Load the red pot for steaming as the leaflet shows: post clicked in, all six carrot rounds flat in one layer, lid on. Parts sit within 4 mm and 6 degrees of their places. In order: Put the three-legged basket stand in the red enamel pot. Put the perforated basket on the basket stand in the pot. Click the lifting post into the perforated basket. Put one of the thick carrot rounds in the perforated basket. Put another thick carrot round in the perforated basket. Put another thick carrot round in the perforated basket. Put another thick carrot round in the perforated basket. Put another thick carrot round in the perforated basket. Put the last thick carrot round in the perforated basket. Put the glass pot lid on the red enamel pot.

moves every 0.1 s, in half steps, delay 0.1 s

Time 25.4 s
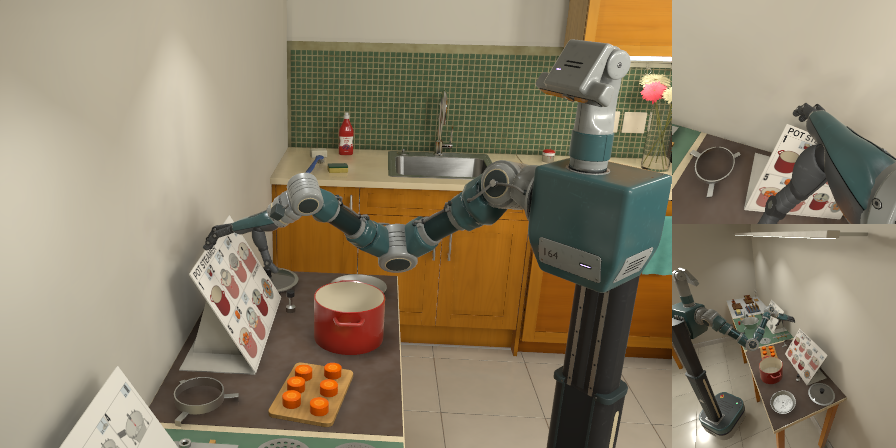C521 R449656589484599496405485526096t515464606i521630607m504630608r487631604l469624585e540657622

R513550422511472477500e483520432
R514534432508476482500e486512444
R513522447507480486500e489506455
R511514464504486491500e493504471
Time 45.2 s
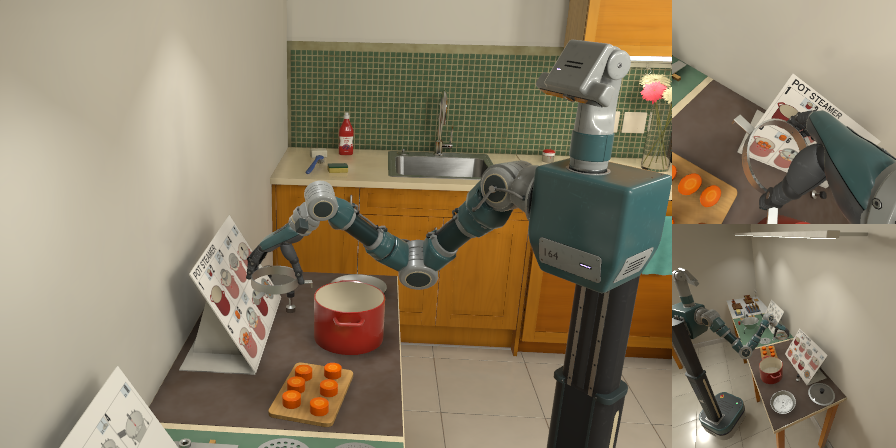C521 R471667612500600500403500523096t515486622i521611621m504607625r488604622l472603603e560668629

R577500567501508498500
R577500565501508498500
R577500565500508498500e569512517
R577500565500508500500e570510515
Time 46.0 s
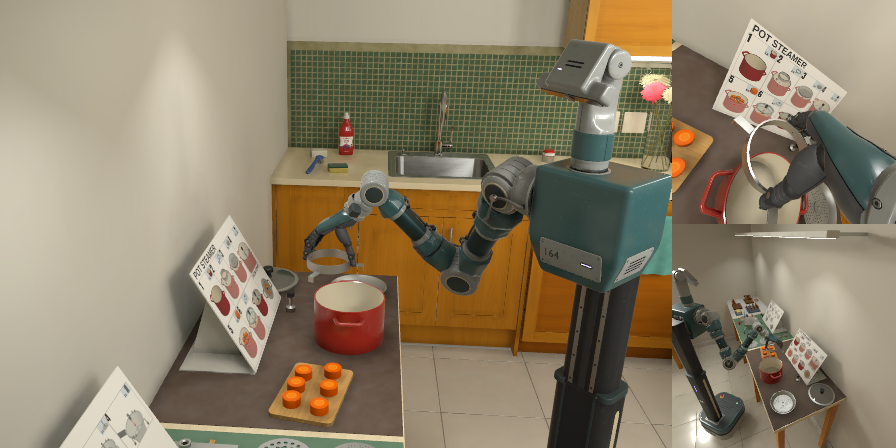C521 R504668640500600500406500534096t515486622i521611621m504607625r488604622l472603603e590674633

R553536544502506500500
R539556531500504500500
R528570522500504500500
R518570512
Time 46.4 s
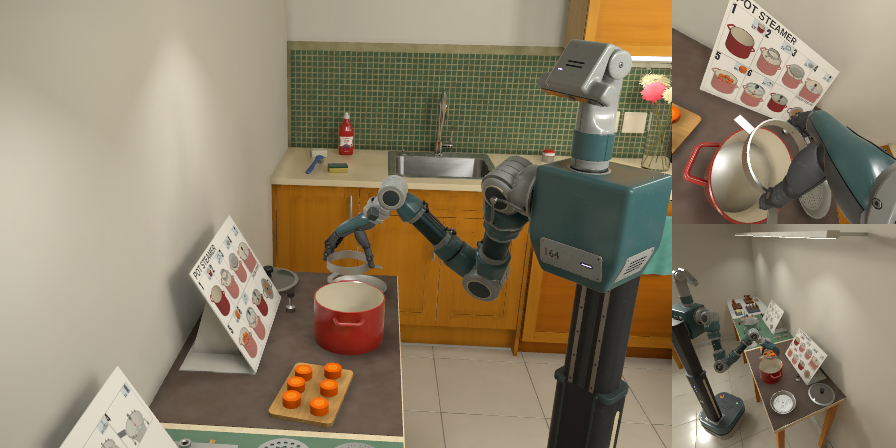C521 R514677649500600500407500538096t515486622i521611621m504607625r488604622l472603603e603678628

R507560504
R502542500
R501526498t498507501i500494502
hold
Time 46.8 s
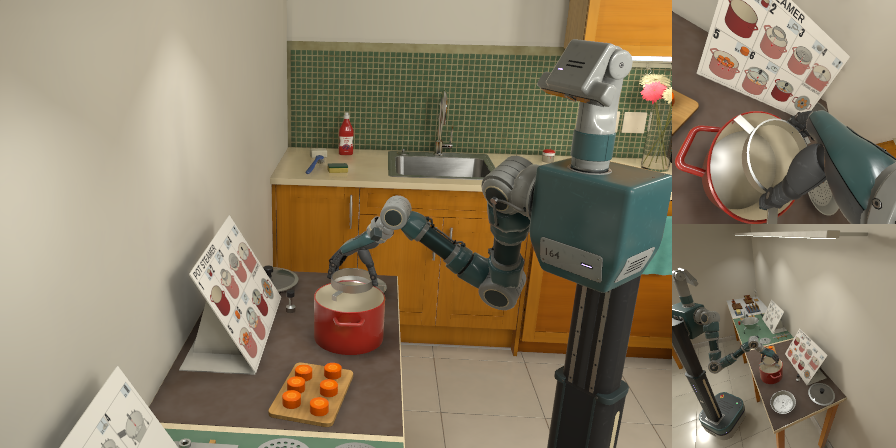C521 R516689651500600500408500538096t515486622i521611621m504607625r488604622l472603603e608679623

R501502496
hold
hold
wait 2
R500498498
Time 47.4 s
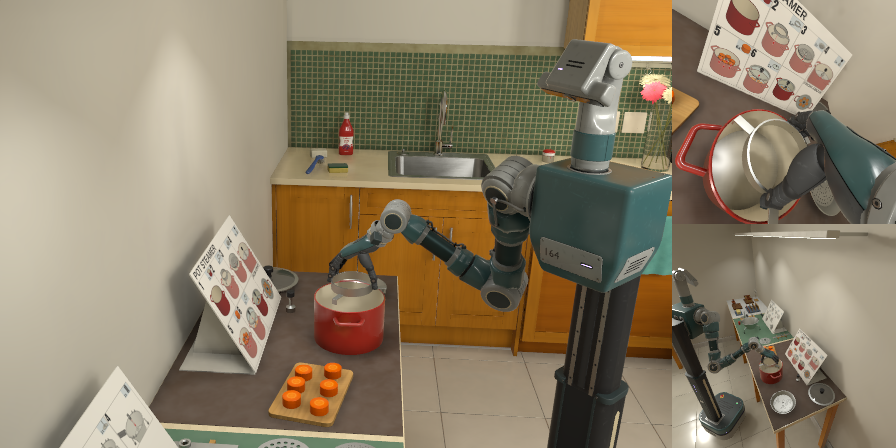C521 R515690650500600500408500538096t515487622i521610621m504607626r488604622l472603603e608679623

R497500497
hold
hold
hold
R498502500
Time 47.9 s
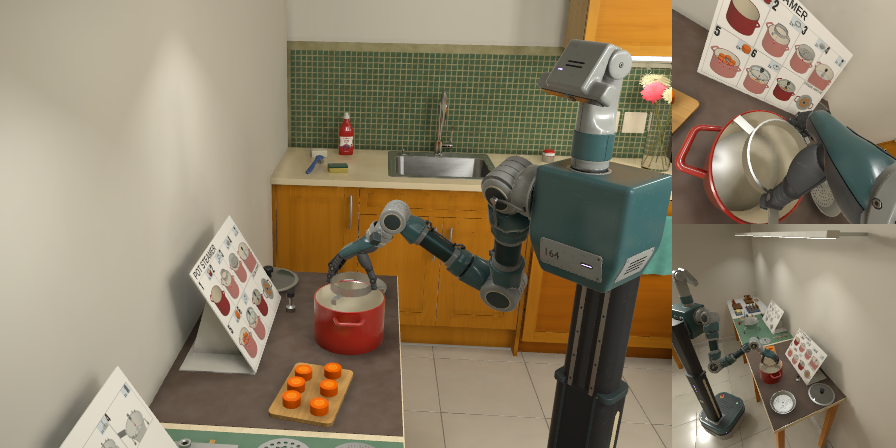C521 R515690650500600500408500538096t515487622i521610621m504607626r488604622l472603603e608679623

R496506501
R496510499t500507501i499494501
R498512499
R500512498
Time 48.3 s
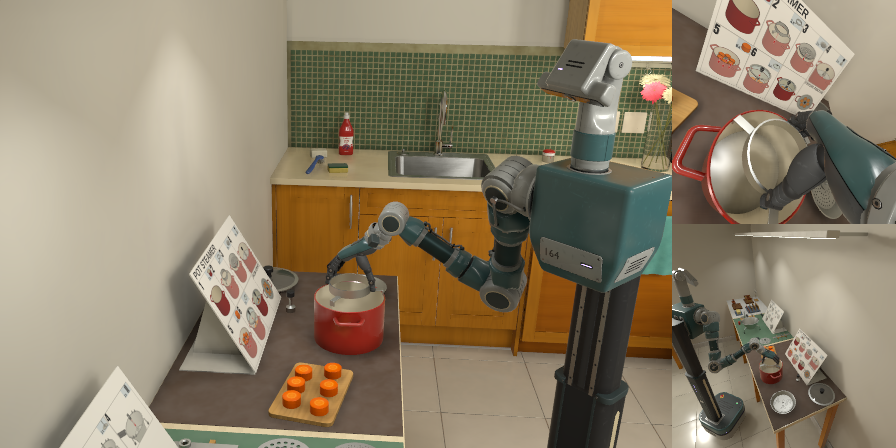C521 R514693651500600500408500538096t516488622i520610621m504607626r488604622l472603603e608680622

R501514498
R501516498
R502520500498500500500
R500530500
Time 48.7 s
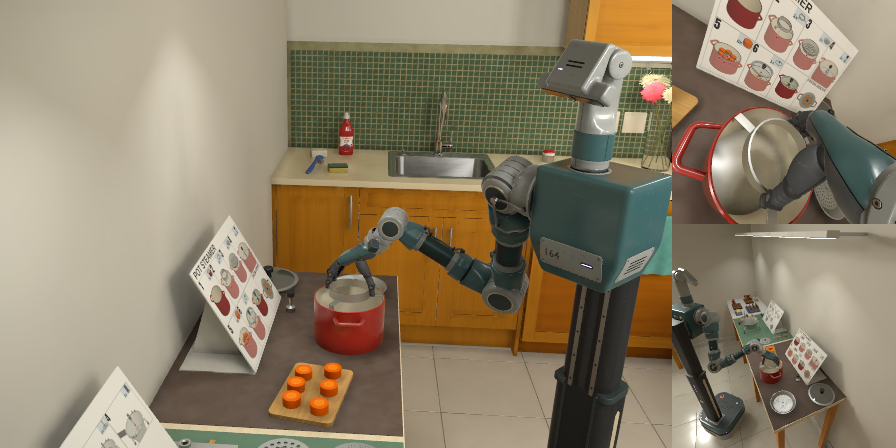C521 R514696651500600499408501538096t516488622i520610621m504607626r488604622l472603603e609680621

R501540498
R501550498
R501556498
R501560498
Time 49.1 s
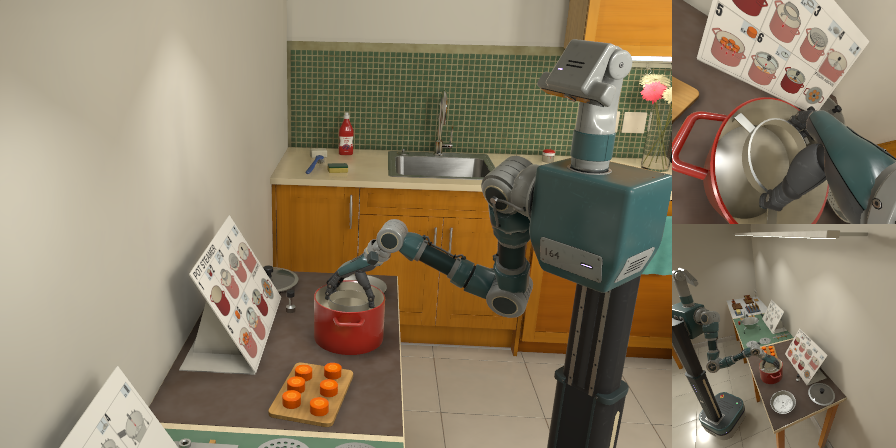C521 R514708651500600499408501538096t516488622i520609621m504607626r488604622l472603603e611681617

R501558498500498502500
R502552500t498506501i500495502m501489501
R502546500
R500536498
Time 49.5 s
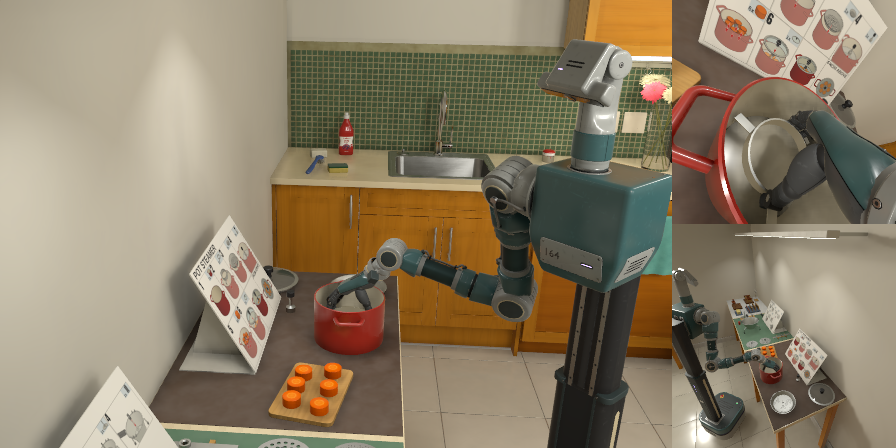C521 R514719651500600499407500538096t515487622i521609621m504606626r488604622l472603603e613682614

R501526498
R501516498
R501510498
R501506498
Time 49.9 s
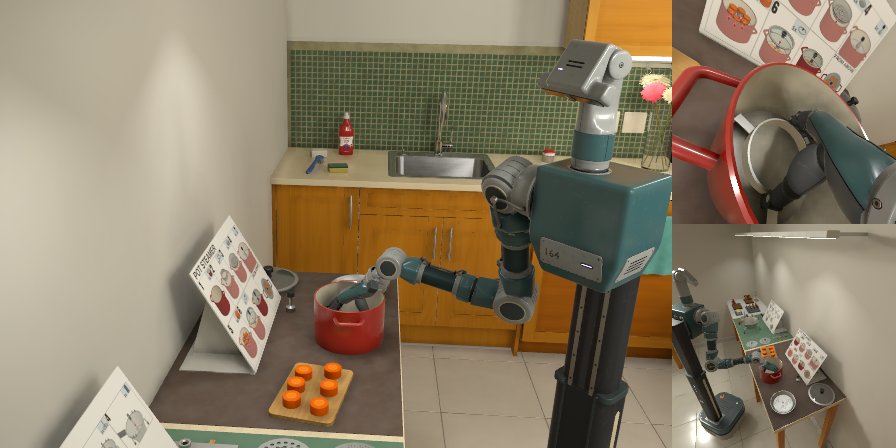C521 R514723651500600499407500537096t515487622i521609621m504606626r488604622l472603603e613682612

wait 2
Rt498505501i500496501m500493501
Rt499502500i500499500m500497500
Rt500499500i500501500m500501500
Rt500499499i500502499m500501499r500502500l500501499
Rt500498499i500502499m500502499r500503500l500502499
Rt500498498i500502498m500502498r500503499l500503498
